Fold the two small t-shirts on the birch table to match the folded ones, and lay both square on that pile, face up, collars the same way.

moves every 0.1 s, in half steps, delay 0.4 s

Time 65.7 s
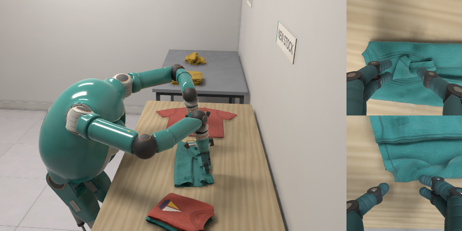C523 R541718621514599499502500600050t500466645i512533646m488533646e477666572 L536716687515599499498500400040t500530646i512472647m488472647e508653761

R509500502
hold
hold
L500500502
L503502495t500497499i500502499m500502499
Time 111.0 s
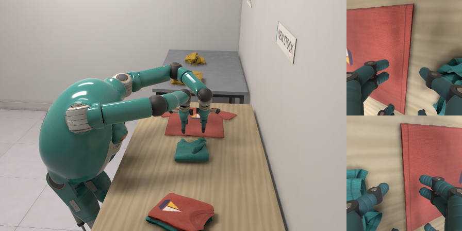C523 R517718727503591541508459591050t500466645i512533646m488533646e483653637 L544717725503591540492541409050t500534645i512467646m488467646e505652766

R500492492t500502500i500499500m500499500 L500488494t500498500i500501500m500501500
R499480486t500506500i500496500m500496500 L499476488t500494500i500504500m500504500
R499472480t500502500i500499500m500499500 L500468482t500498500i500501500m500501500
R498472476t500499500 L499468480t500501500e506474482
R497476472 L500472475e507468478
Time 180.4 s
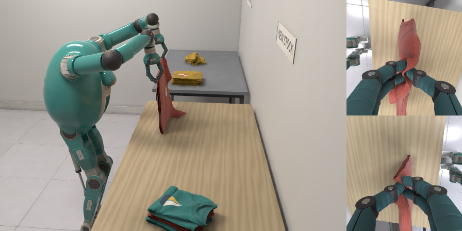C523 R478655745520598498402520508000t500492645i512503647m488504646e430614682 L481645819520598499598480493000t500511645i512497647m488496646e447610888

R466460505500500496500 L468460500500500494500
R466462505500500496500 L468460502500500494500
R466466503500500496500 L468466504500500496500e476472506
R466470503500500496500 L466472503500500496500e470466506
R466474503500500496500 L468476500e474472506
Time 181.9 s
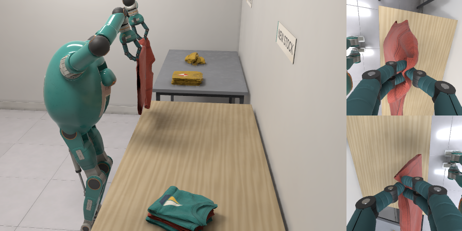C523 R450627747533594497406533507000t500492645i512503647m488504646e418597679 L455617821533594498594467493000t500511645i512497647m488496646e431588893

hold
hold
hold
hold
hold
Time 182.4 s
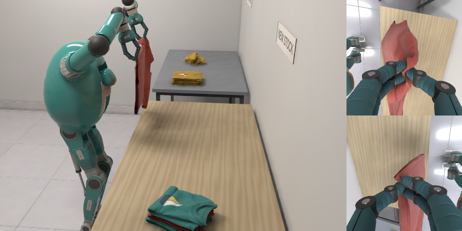C523 R450627747533594497406533507000t500492645i512503647m488504646e418597679 L455617821533594498594467493000t500511645i512497647m488496646e431588893

hold
hold
hold
hold
hold
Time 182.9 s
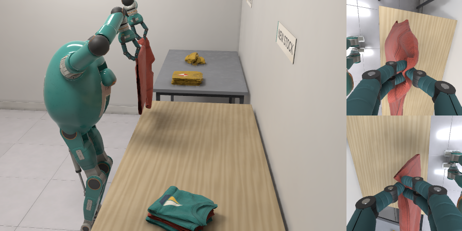C523 R450627747533594497406533507000t500492645i512503647m488504646e418597679 L455617821534594498594466493000t500511645i512497647m488496646e431588893

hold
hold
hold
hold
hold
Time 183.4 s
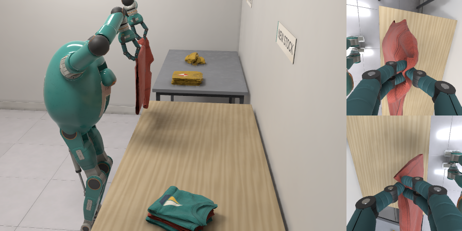C523 R450627747533594497406533507000t500492645i512503647m488504646e418597679 L455617821534594498594466493000t500511645i512497647m488496646e431588893

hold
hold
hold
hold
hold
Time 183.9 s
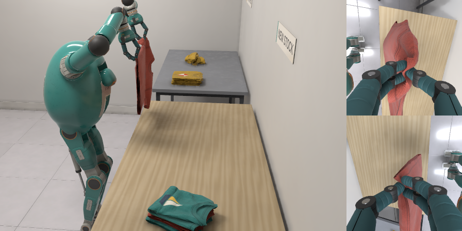C523 R450627747533594497406533507000t500492645i512503647m488504646e418597679 L455617821534594498594466493000t500511645i512497647m488496646e431588893

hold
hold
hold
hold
R504510500 L502510500
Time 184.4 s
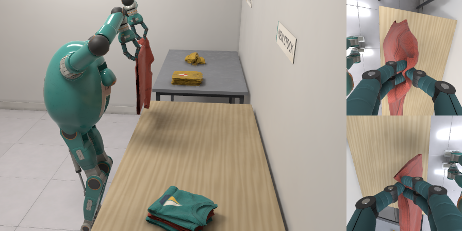C523 R450627747533594497406533507000t500492645i512503647m488504646e418597679 L455617821534594498594466493000t500511645i512497647m488496646e431588893

R506522498 L506520500
R510526497500500498500 L510526501500500498500
R514524497 L514524501
R518520499 L518520501
R522518498 L524516498500500498500
R530516498500500498500 L532514498
R534514497 L536512497
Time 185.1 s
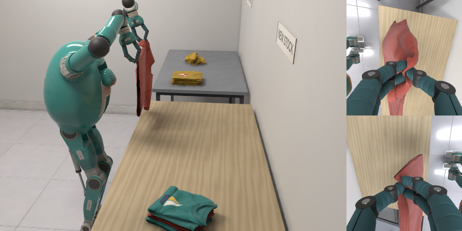C523 R451632746534594497406534507000t500492645i512503647m488504646e418600678 L457622821535594498594465493000t500511645i512497647m488496646e432590894

R536514497500500498500 L538512497500500498500
R538514497 L540514497
R538518497500500496500 L540518497500500496500
R538522497 L540522497
R538524497500500496500 L538524497500500496500
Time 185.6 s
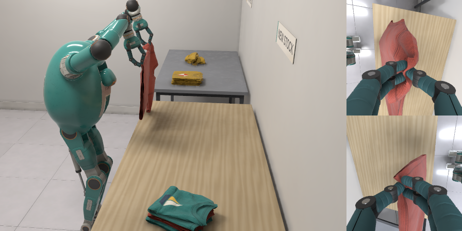C523 R458636746535594497407535507000t500492645i512503647m488504646e420602678 L464625820535594498593465493000t500511645i512497647m488496646e434593893

R538526497500500496500 L538526497500500494500
R538530497500500494500 L540528497500500494500
R540530497500500494500 L542530499500500494500
R540532495500500494500 L542532497500500494500e508512499
R542534495500500494500 L542534497500500494500
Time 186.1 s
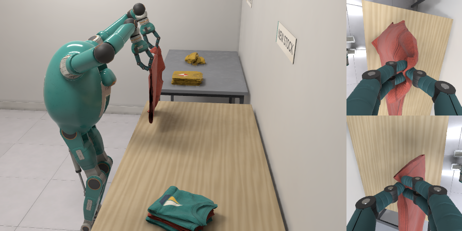C523 R469642745537593497408537507000t500492645i512503647m488504646e424607679 L476632819538592498592462493000t500511645i512497647m488496646e438597892

R542534497499500492500 L540532497500500494500
R542536497500500494500 L542534499500500494500
R542536497500500494500 L544534499498500494500
R542536497500500494500 L544536497500500494500
R544536497499500492500 L544536497500500494500
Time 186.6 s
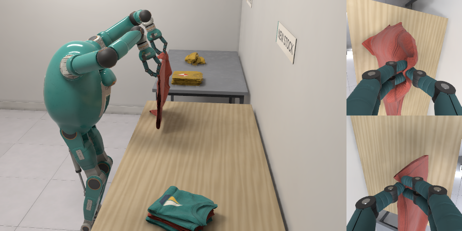C523 R481650744542591497410542507000t500492645i512503647m488504646e427613679 L487640818543590497590457493000t500511645i512497647m488496646e441602891

R544538497499500492500e510516505 L544536497499500492500
R544538497500500494500 L544538497499500492500
R542538497500500494500 L544540497500500494500
R542540495500500494500 L544538499500500494500
R544540495500500494500 L542538497500500494500
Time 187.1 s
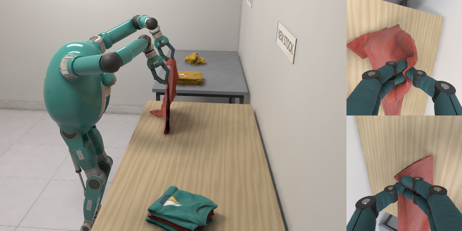C523 R493660743547588496412547507000t500492645i512503647m488504646e430619680 L499650818548588497588452494000t500511645i512497647m488496646e445608890

R542540497500500494500 L542538497500500494500
R542540497499500492500 L544538499500500494500
R542540497 L542538497499502492500
R542538497500500494500 L542538497e511518489
R540538497500500494500 L540538497500500494500
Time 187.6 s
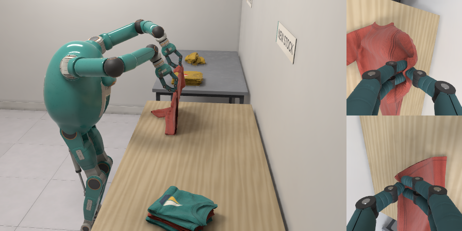C523 R505671742552586496415552506000t500492645i512503647m488504646e434625683 L511660817552585497585448494000t500511645i512497647m488496646e449614887

R540538497500500494500 L540538497500500494500
R540538497500500494500 L540536497500500494500
R538538497500500494500 L538536499500500494500
R536536495500500494500 L538536499500500494500
R536536495500500494500 L538536497500500494500
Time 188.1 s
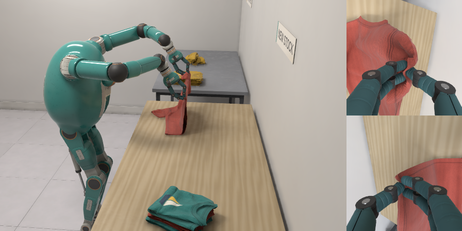C523 R515680742556583495417556506000t500492645i512503647m488504646e437631685 L522670816556583496582444494000t500511645i512498647m488496646e452619884

R536534497500500494500 L536534497500500494500
R534534497500500496500 L534532497
R534530497500500496500 L534530497500500496500
R532530498500500496500 L534530497500500494500
R530532498500498496500 L532530498
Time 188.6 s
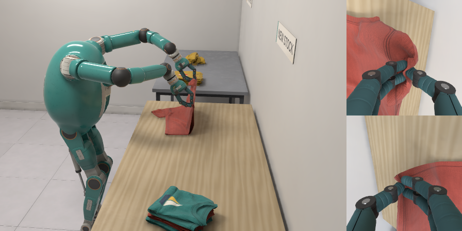C523 R526690741560580495420560506000t500492645i512503647m488504646e440638689 L533680815560580496579440494000t500511645i512498647m488496646e455626880

R530530498500500496500e509514517 L530530500500500496500
R528526498500500496500e509512519 L528526498500500496500
R528524498500500496500e507514517 L526526500500500496500
R526524496500500496500 L526522498500500496500
R524526498500500496500 L524526498500500496500
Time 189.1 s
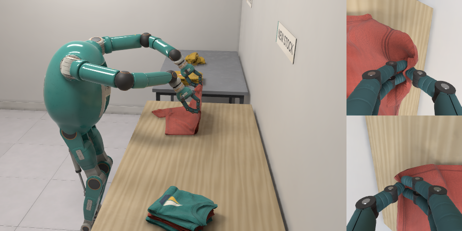C523 R536700740563578495422563505000t500492645i512503647m488504646e443644695 L543689814563577496577437494000t500511645i512498647m488496646e458634874

R522522498500500496500 L524520498
R520520498 L520520500500500498500
R518520499500500498500 L518518499500500496500
R516516499500500496500 L518516499
R510510497
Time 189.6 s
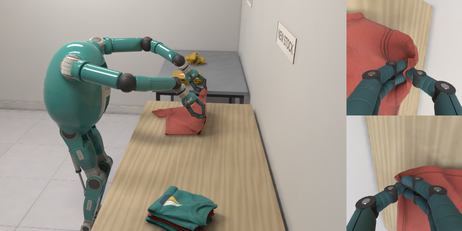C523 R543706739565576495424565505000t500492645i512503647m488504646e445648699 L549696814566575495575434494000t500511645i512498647m488496646e459638870

L502502500
hold
hold
hold
hold
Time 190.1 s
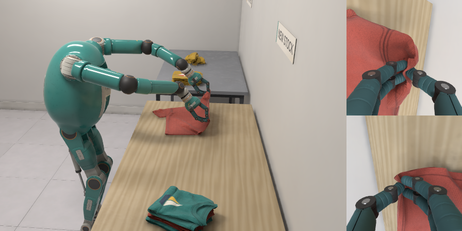C523 R547711739567574495426567505000t500492645i512503647m488504646e446651703 L554700814567574495574433494000t500511645i512498647m488496646e460642867

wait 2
R510508501 L506506500
R520516500500500498500 L512514499
R524522500 L514520499
R526522498500500496500 L512520499
R524522498 L510518499
R520522500500500496500 L508520499
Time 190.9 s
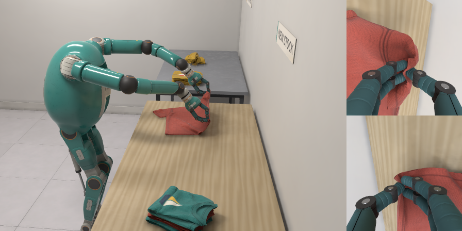C523 R549712739567574495426567505000t500492645i512503647m488504646e447653706 L555701814567574496574432495000t500511645i512498647m488496646e460643865

R516520501500500496500 L506520500498500502500
R510520499500500496500 L502522500
R502516500 L496520498500500504500
R496514500500500500500 L490520501500500506500
R490512501500500502500 L484516501500500506500
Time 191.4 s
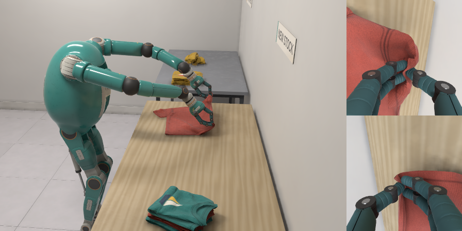C523 R555717739569572495428569505000t500492645i512503647m488504646e448656712 L557706814567574495574433494000t500511645i512498647m488496646e461646862

R486512499 L478518502501500508500
R486510499500500504500 L472520502501500510500
R486510499 L468522500501500512500e499496508
R484510499500500506500 L466526501501500514500
R480512500501500508500 L462528499501500516500
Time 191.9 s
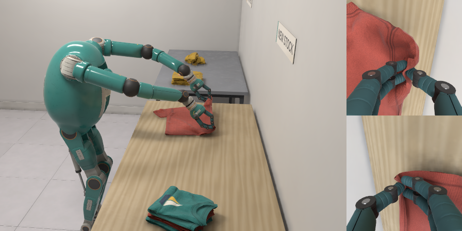C523 R555721739570572495429570505000t500492645i512503647m488504646e448659714 L556711814564577495577436495000t500511645i512498647m488496646e460648861

R480512502501500508500 L460530499501500518500
R482510501500500506500 L462526501501500518500
R482508501500500506500 L468524500501500516500
R482510499500500506500 L472524500501500514500
R486508499500500504500 L476520500501500512500
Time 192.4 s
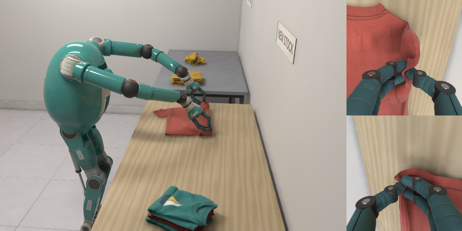C523 R550725739566575495425566505000t500492645i512503647m488504646e447659710 L545719814553585496584447494000t500511645i512498647m488496646e460649864

R488508501500500504500 L480518500501500512500
R488506501500500504500 L484516499501500510500
R488506499500500504500 L484514499501500510500
R490504499500500504500 L488512501501500508500
R492504501 L490510501500500506500
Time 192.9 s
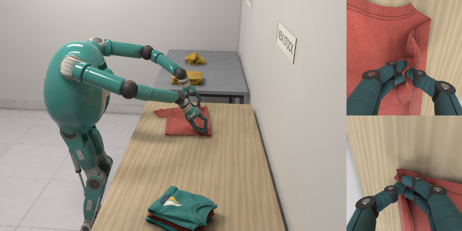C523 R546727739562578495422563506000t500492645i512503647m488504646e446660708 L538725814542591497590458494000t500511645i512497647m488496646e460650865

L494506500500500504500
hold
hold
hold
hold
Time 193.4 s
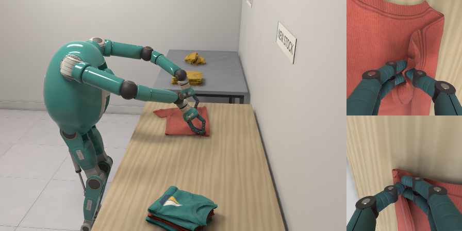C523 R542729739560580496420560506000t500492645i512503647m488504646e445660707 L534728814535594497594465493000t500511645i512497647m488496646e460652863

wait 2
R500498500t500520489i500485492m500486493 L498500500t500481490i500516492m500514493
R498496500t500506495i500498496m500499497 L496500500t500494496i500501497m500500498
R498496500t500489499i500515499m500515500 L494500500t500512499i500482499m500483500
R498496500t500481500i500517499m500521500 L494500500t500519500i500475500m500481500
R498496500t500479502i500522501m500521501 L494500500t500521501i500475500m500478500
R498496500t500489501i500513501m500511501 L494498500t500511501i500486500m500486500
R498496500 L496498502
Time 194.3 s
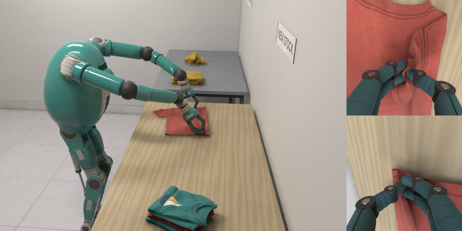C523 R542728739560580495420560506000t500492645i512504647m488505646e445660706 L533728814534594497594466493000t500511645i512497647m488495646e459652864

R498496500 L496498502
R498496500 L494500500
R496496500 L492498501
R486496501500500504500 L482494501500500504500
R472498502500500506500 L472488502501500508500
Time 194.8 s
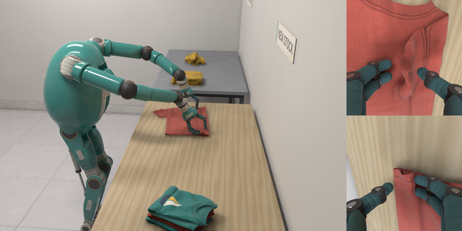C523 R542727739560580495420560506036t500473645i512525646m488526647e445659705 L532728814534594497594466493042t500531645i512471646m488471646e459651866

R464496503501500508500 L466484503501500510500
R462494501501500510500 L462482501501500510500
R462488503503500512500 L460478501501500510500
R462484503503500514500 L460472503501500510500
R462476503501500516500 L458468503501500512500
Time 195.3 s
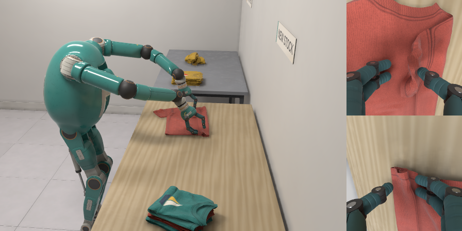C523 R538726740558581496419558506036t500473645i512526646m488526647e444658703 L527727814532595498595468493043t500531645i512471646m488471646e459650868

R460466501501500516500 L456464501501500512500
R460462501501500518500 L454464503501500512500
R460462501501500518500e499464488 L452466504501500512500
R456468507501500518500 L450474506501498510500
R453474510501498516500 L446480506501496508500
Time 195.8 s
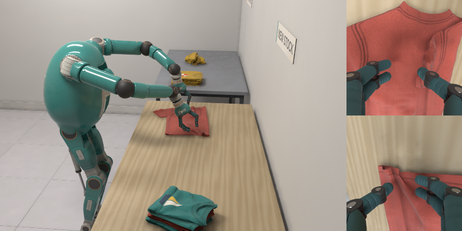C523 R528723740548587497413549507036t500473645i512526646m488526647e443654697 L516720815523597498597477493043t500531645i512471646m488471646e458645874

R449482510499496514500 L442486506501496508500
R449484512499496512500 L440484506500496506500
R449486514501496510500 L438484509500494504500
R447486514501494510500 L438486509500494504500e488480527
R447486514501494510500 L438488509500496506500
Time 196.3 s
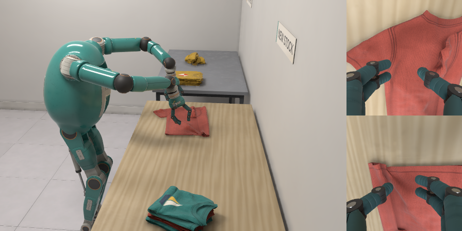C523 R514713742533594498406533506036t500473645i512526646m488526647e441645691 L501712817513599499599487494043t500531645i512471646m488471646e456639882

R447488512501496510500 L438488509498496506500
R445490514501496510500 L438488509498494506500
R445492514499494510500 L438490509500494506500
R445492514499494510500 L438492509500496504500
R447492512501496508500 L440492508500496504500
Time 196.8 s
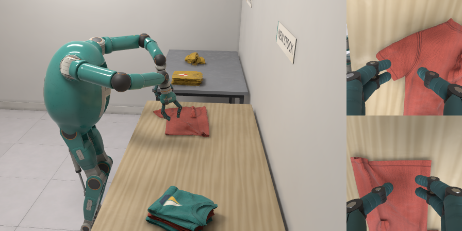C523 R501710745525597499403525502036t500473645i512526646m488526647e439643688 L486708819509600500600491498043t500531645i512471646m488471646e453635887

R447494514501496508500 L443494510500496506500
R449496514501496508500 L443494510500496506500
R453496514501496508500 L445496510500496504500
R453496512501496508500 L447496510500496504500e491490513
R455498511499496508500 L451498510500496504500e491490513
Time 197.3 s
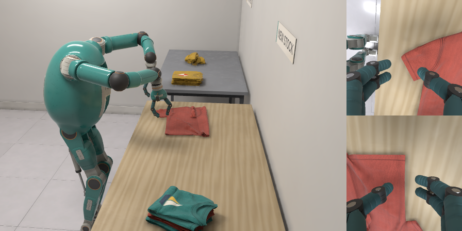C523 R484707749517599500401517497036t500473645i512526646m488526647e437641684 L467705821505600500600495503043t500531645i512471646m488471646e449633895

R459498511498496506500 L454498507500496504500
R463498511500496506500 L458500507
R467500509500498506500 L462500507500498502500
R480500505 L476500506
R492500503
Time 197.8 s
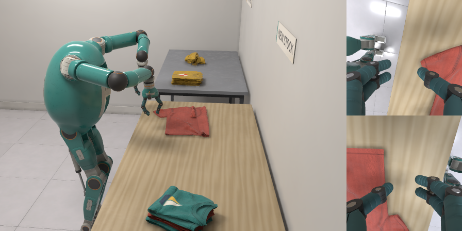C523 R471706752510599500401510493036t500473645i512526646m488526647e436640684 L453704824502600500600498507043t500531645i512471646m488471646e446631898

hold
hold
hold
hold
B504501498
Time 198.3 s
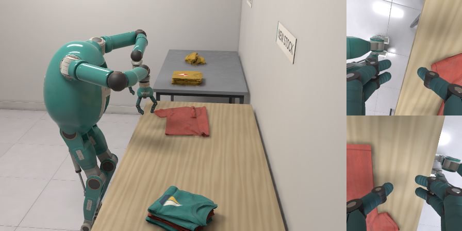C523 R465706754507600501401507492036t500473645i512526646m488526647e436641683 L446704826501600500600499508043t500531645i512471646m488471646e445631900

B514503492
B529506483
B543509475
B552511470
L506502499 B556511468
B554511469
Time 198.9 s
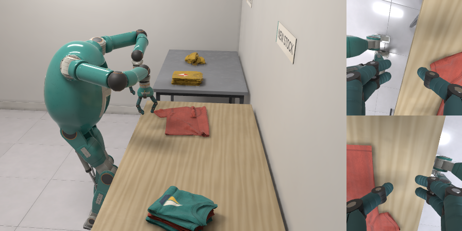C523 R467706753508600501401508493036t500473645i512526646m488526647e439641683 L450704825501600500600499507043t500531645i512471646m488471646e454631898

B548510472
B537508478
B524505486
L494498499500500500500
hold
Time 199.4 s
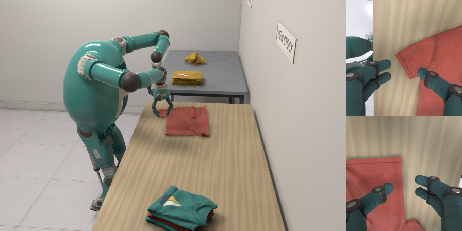C523 R492706745507600500400507505036t500473645i512526646m488526647e455641678 L483704818500600500600500495043t500531645i512471646m488471646e494631891

hold
hold
L504502501
hold
hold
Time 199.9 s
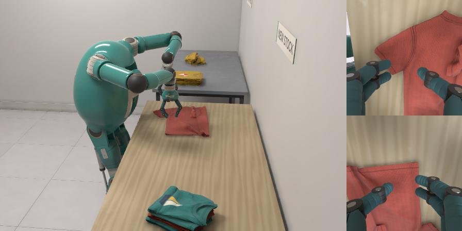C523 R499706742507600500401507508036t500473645i512526646m488526647e459641677 L492704815500600500600500492043t500531645i512471646m488471646e503631888

hold
hold
hold
L516500500500500498500
L533500500501500494500
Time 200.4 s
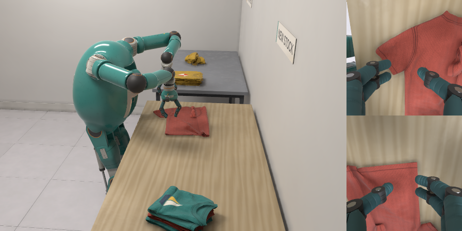C523 R498706742507600500401507508036t500473645i512526646m488526647e458641677 L492704815500600500600500492043t500531645i512471646m488471646e503631889

L544502502500498490500
L549502500499498488500
L556504501499498488500
L560506500499498486500
L564508501500498484500
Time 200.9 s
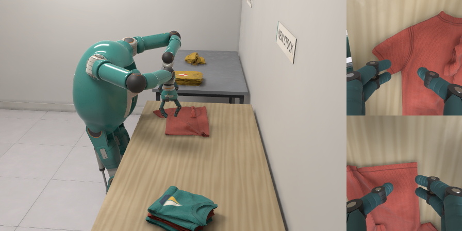C523 R498706742507600500401507508036t500473645i512526646m488526647e459641677 L495704816502600500600498492043t500531645i512471646m488471646e503631889

L564510501500498484500
L564514501500498482500e501504498
L562516501500496482500e503504495
L558518500499496480500
L553522499497498480500
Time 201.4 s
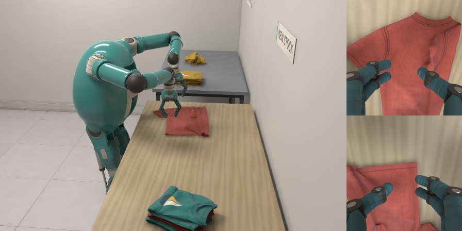C523 R498706742507600499401507508036t500473645i512526646m488526647e459641677 L513706816516599500599484494043t500531645i512471646m488471646e502633889

L549524500498498482500
L545524499500498482500
L539526501500498482500
L533528500500498484500
L529532499499498488500
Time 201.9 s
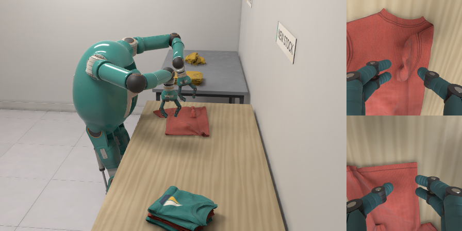C523 R498706742507600500401507508036t500473645i512526646m488526647e459641677 L530711816533595499594467497043t500531645i512471646m488471646e503636888

L525536500
L518538500e504518491
L510540500e504516491
L502534500
L494526501
